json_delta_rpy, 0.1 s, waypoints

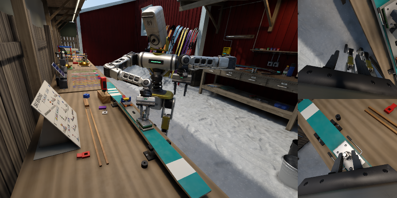R 499 51 113, 56 14 -82, 25 -97 1, 26. L 322 222 234, 0 0 -100, 1 -100 0, 50. Base. Camera 1209 271 515, -90 -25 -36, -29 95 6

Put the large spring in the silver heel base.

{"right": {"position": {"x": 0.0, "y": -0.1, "z": -3.5}, "rotation": {"roll": 0.1, "pitch": 0.2, "yaw": -0.2}, "grip": 0.00}, "left": {"position": {"x": 0.6, "y": -0.3, "z": -0.1}, "rotation": {"roll": 0.0, "pitch": -0.3, "yaw": 0.0}}}
